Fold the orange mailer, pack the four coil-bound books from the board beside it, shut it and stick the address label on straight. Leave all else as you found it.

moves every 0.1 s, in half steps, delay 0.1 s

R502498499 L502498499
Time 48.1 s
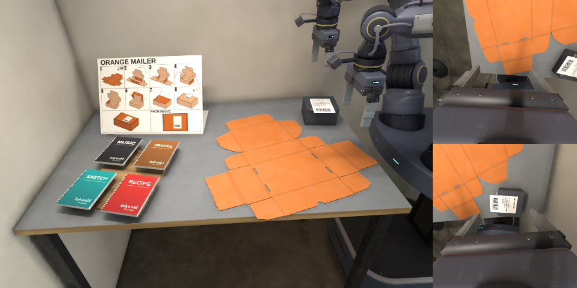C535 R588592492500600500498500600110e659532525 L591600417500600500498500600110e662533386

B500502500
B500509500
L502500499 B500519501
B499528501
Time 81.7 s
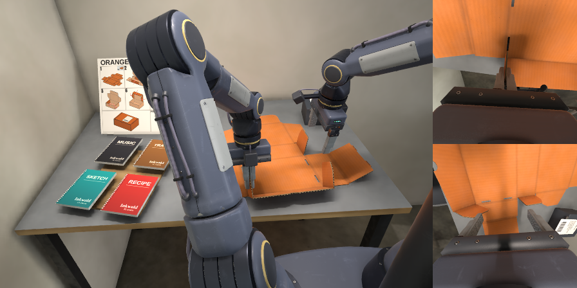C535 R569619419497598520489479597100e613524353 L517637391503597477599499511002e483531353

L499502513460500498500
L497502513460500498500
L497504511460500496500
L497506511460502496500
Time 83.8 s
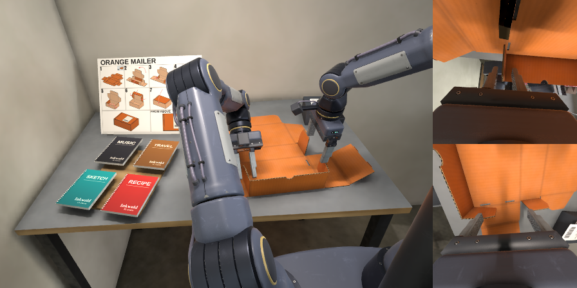C535 R569627419498598519489480597100e611525357 L516631398508565424600499510030e488554379

L492444558521500503500
L489476584530500503500
L487496599534500504500
L485504607538500504500
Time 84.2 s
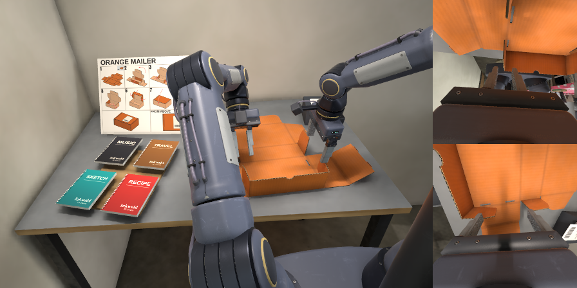C535 R569627419498598519489480597100e611525357 L514624411507576435599499510030e489552378

L486506605538500504500
L487516601536500505500
L490530587530500503500
L497546559517500502500
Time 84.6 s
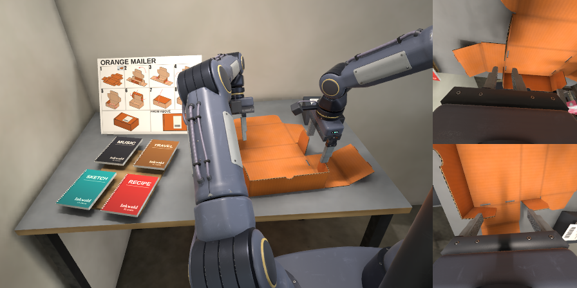C535 R569627419498598519489480597100e611525357 L511626432505590456599500510030e493558382

L499558537509500502500
L504564522
L503562518
L503540510
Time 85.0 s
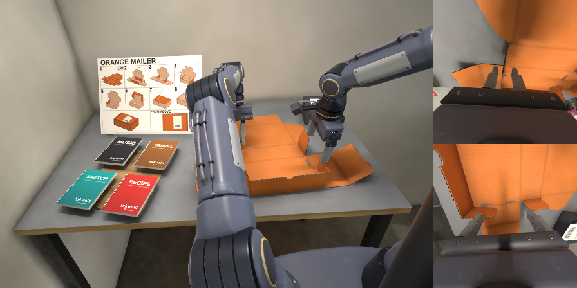C535 R569627419497598519489480597100e611525357 L511640441504592461600500510030e496569388

L501514504
hold
L499498498
L499498498500500500470
hold
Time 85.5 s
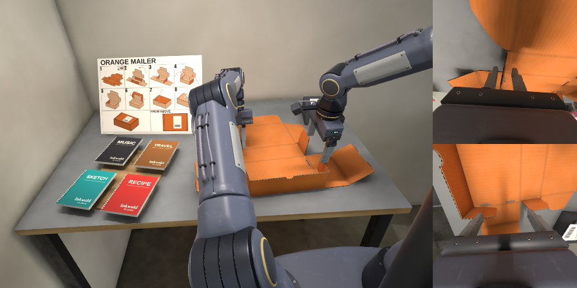C535 R569627419497598519489480597100e611525357 L511641442504592461600500510030e496570389

hold
hold
hold
hold
hold
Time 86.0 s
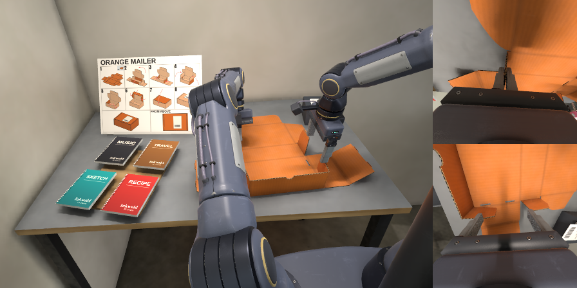C535 R569627419497598519489480597100e611525357 L512641442504592461600500510003e496571389

hold
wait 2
L498494494515500502500
L499490490530500505500
L499486488538498504500
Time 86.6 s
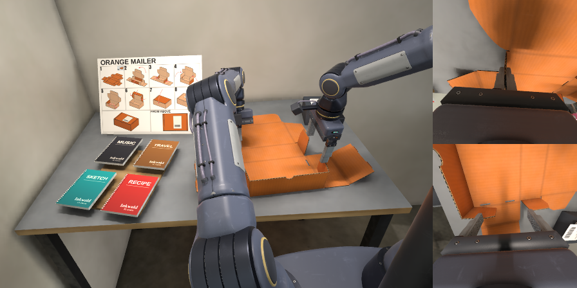C535 R569627419497598519489480597100e611525357 L512641441504594467599500510002e495568387

L500486485540500504500
L500488485538500502500
L500488485540500504500
L500490485538500502500
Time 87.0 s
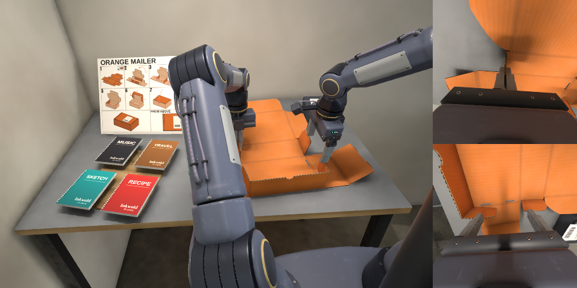C535 R569627419497598519489480597100e611525357 L512639438501600493599500511002e491549375

L502490485540500504500
L502492485538500504500
L502492483538500504500
L502494483538502502500e506462453
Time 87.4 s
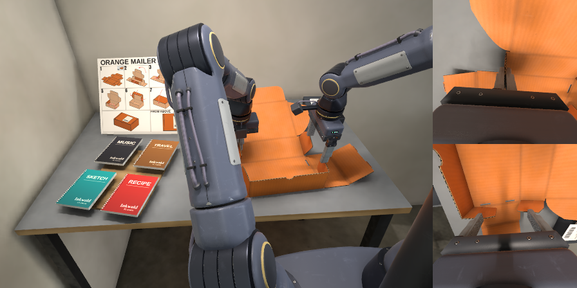C535 R569627419497598519489480597100e611525357 L512637436497598521599500511002e490537363

L502494483536502503500e517466456
L502496483538500504500e541468458
L502498483536500505500e570472461
L502500485530500503500e585480468
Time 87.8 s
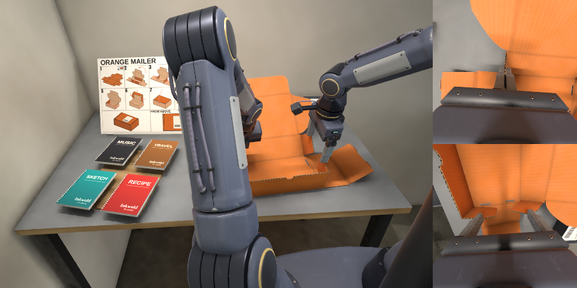C535 R569627419498598519489480597100e611525357 L512636432495587550599500511002e499528352

L503504487521502501500
L502512485517500502500
L504510484515500502500
R502508499498500501500 L504510482519498503500
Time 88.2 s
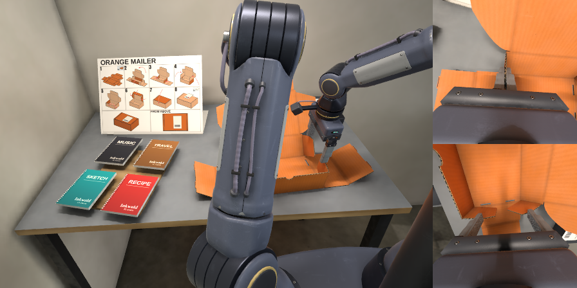C535 R569627419497598519489480597100e611526357 L512636430494578563599499510002e528529345

R502510499492500500500 L504506482526500504500
R502514499487502499500 L501502489520500505500
R500516500485500498500
R498514499489500499500
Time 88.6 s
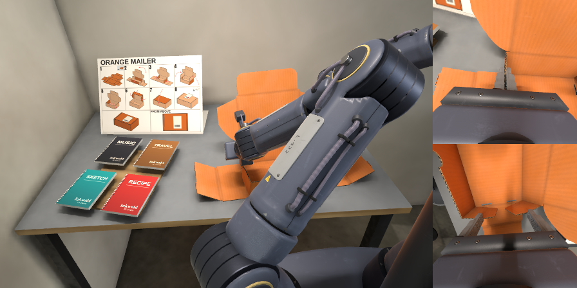C535 R570628419498599512490488599099e611527359 L513636427492568573599500511002e554542341

L500502500502502499500
hold
hold
R499508496498500501500 L500502500500500500528
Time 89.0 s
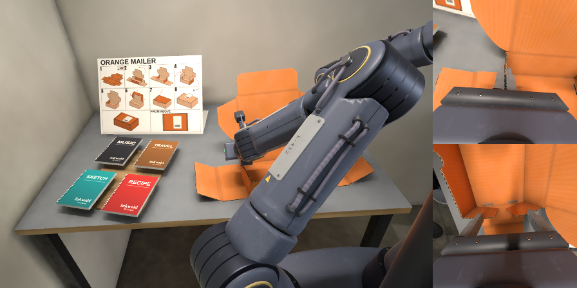C535 R569629419499600508489492599099e610528362 L513636427493568573599499510002e554542341

R499510496494500500500
R499512496496500499500
R499512496498500499500 L499496498
R501514496496500499500 L501470487
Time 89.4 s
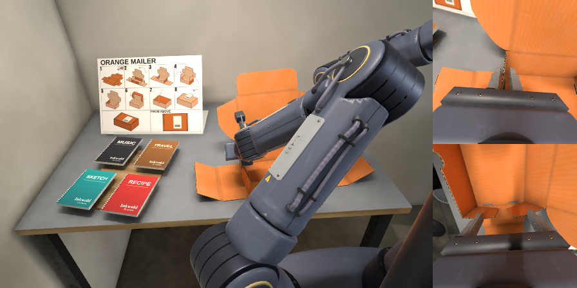C535 R569629419499600505489495599100e609529363 L513636427493568573599499510030e554542341

L499442471
L490432461495502497500
L481442459488504495500e350404442
L475464469488506493500
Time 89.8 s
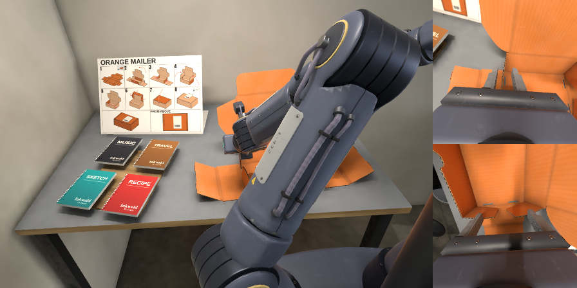C535 R569629420499600505489495599100e609529364 L512625421495570571600498509030e543531332

L476486479488506493500
L479502483488504493500
L478492487490504494500
L476486486492504494500
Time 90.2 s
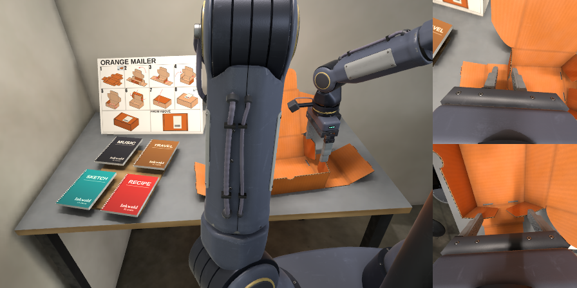C535 R569629420499600505489495599100e609529363 L507622417501577564600494505030e500519328

L478482487495504495500
hold
hold
hold
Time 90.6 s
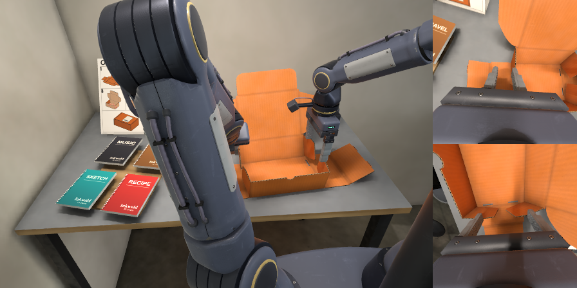C535 R569629420499600505489495599100e609529364 L504620415504578563600492504030e486520325

hold
hold
R502516491494500500460 L465514501495498497470
R501518489494500500460 L429528504491498496500
R503524487492500500460 L407536508490496494500
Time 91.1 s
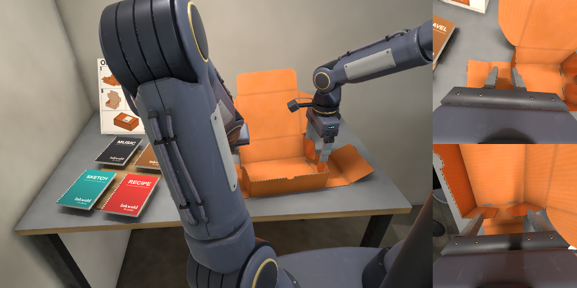C535 R569629420499600505489495599100e609529364 L502621415504579562600491504030e485520326

R502528485491500498500 L409534507490496494500e447520520
R504530482489500499460 L411534507488496495500e449522519
R503530487 L413536506488496495500
L423544506492498494500
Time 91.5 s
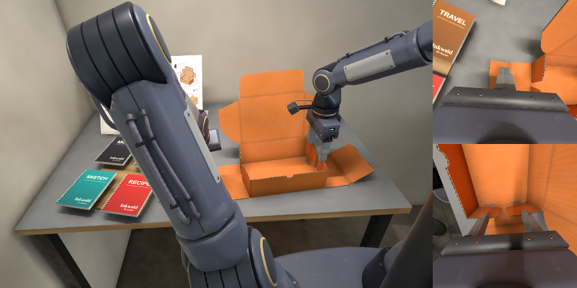C535 R569631418500600502489498599060e609529365 L481630417506584554599487508000e470526331

L441548503496498491500
L465554501497498490500
L491552498499500488500
L522538498500500477500
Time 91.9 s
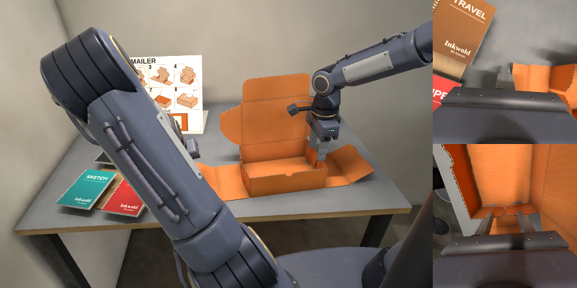C535 R569631417500600501489499599055e609529365 L471639418511585552598482510000e461532334

L540516502503500470500
L549494504503500479500
L551480505
L549462504
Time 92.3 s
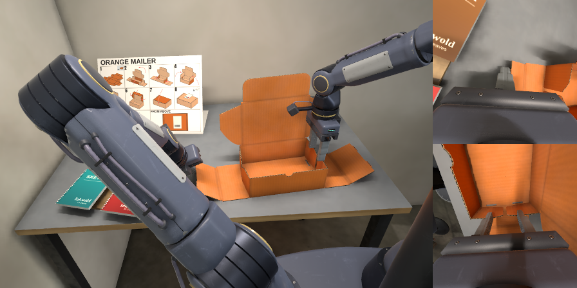C535 R569631417500600501489499599055e609530365 L476643419524582553594466510000e452538335

L544452501
L537446501500500500500
L538444502
L545446505
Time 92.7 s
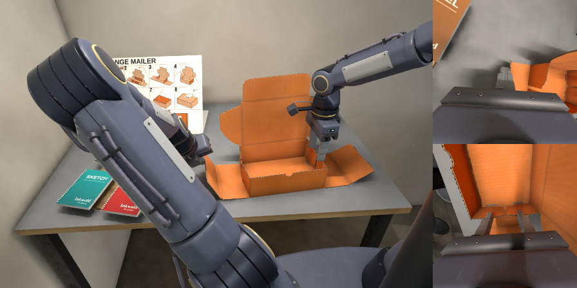C535 R569631417500600501489499599054e609530365 L485634419525581553593465510000e459533333

L547452504
L532468502
hold
hold
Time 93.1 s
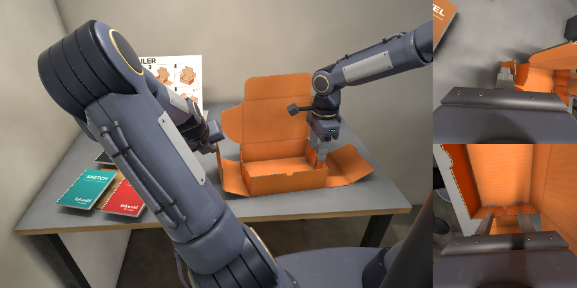C535 R570631417500600501489499599055e609530365 L493625420524581553593466510000e466528330

hold
hold
L506494498500500500540
L512490499500500500540
L533486500500500500540
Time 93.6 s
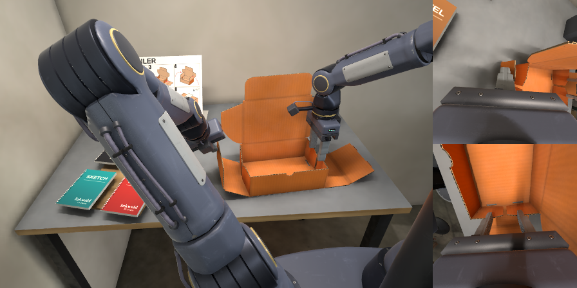C535 R569631417500600500489500599055e609530365 L493624420524581553593465510000e466528329

L557484504500500500540
L571488504500500500540
L574498505500500500532
L559516505501500502500
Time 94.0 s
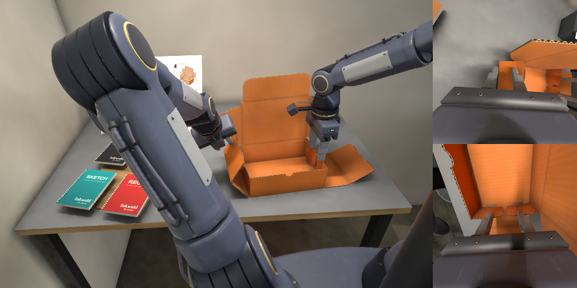C535 R569631417500600501489499599055e609530365 L502622421524581553593466510038e470526331

L542530503499502504500
L529534501498502509500
L520528499499500511500
L512516499498500509500
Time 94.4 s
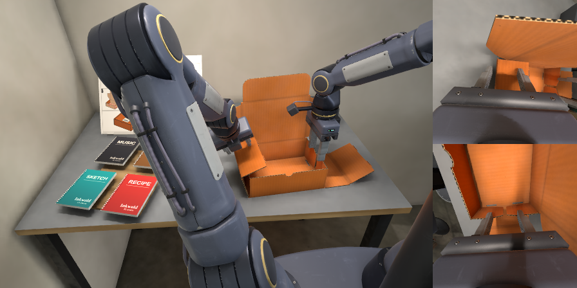C535 R569631417500600501489499599055e609530365 L512626422522582553594468510055e478525338

L504506499499500504500
hold
L499500498
L504500499499500502481
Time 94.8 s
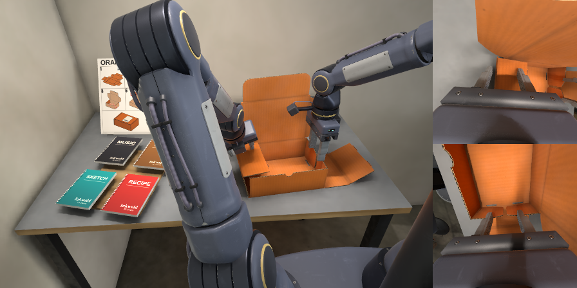C535 R569631417499600501489499599055e609530365 L513629422519583553595472510056e483525340

L512504499499500513500
L523510500498500523500
L521520501497500528500
L510530499497500530500
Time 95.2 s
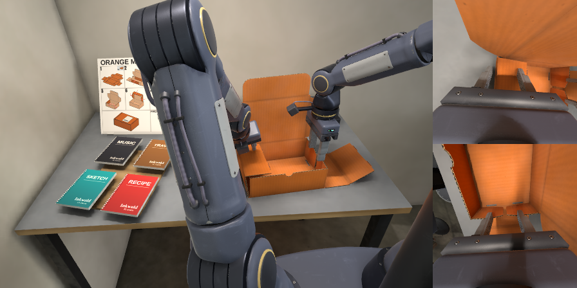C535 R569631417500600501489499599055e609530365 L516629422512585552597479511050e491524341

L504540499497500528500
L502544499497500521500
L500530500499500513500
hold
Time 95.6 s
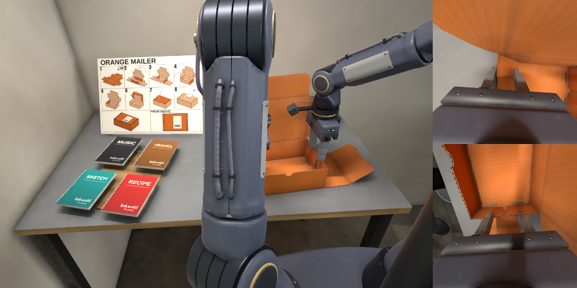C535 R569631417499600501489499599055e609530365 L517637423496587550599499511037e512525346

hold
L500502500500500500497
L500502500500500500496
L500500500500500500509
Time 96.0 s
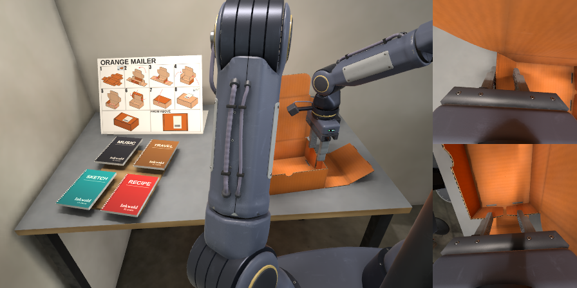C535 R569631417499600501489499599055e609530365 L517638423495586550599500511037e513526346

L498502499500500500490
L489512497500500500490
L481522497
L484524496
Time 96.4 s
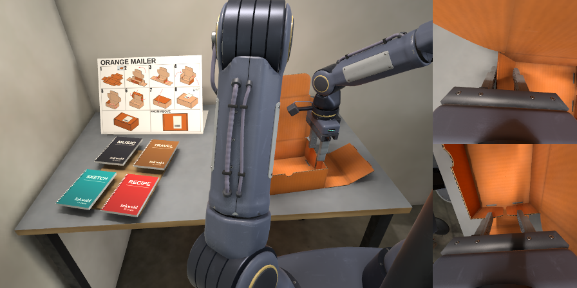C535 R569631417499600501489499599055e609530365 L516640422495586550599500511036e513526346

L489520497498500501478
L493518498
L498514499
hold
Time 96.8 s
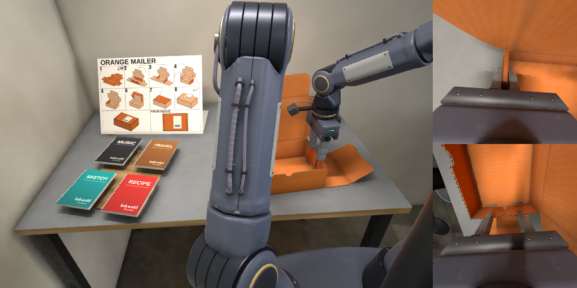C535 R569631417500600501489499599055e609530365 L514642422495586550599499511011e514527349

hold
L504510499498502501497
hold
hold
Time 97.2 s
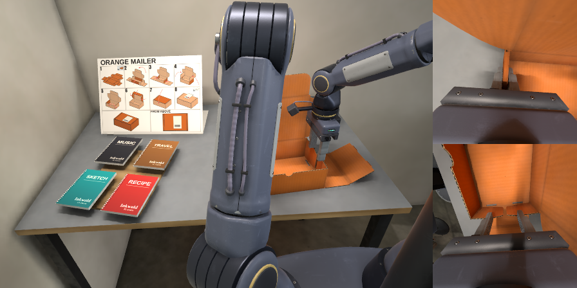C535 R569631417500600501489499599055e609530365 L514642422495586550599500511010e515527349

L504508499
L504506499
hold
hold
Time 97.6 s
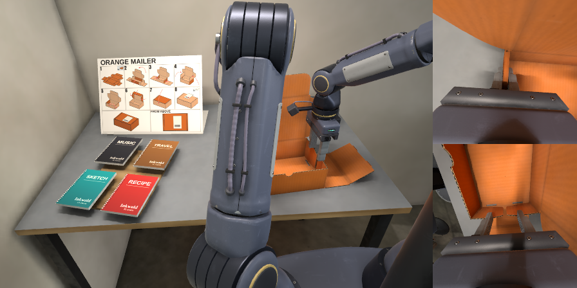C535 R569631417500600501489499599054e609530365 L514642422495586550599500511009e515527349

hold
L506514498
L506524498
L506532498
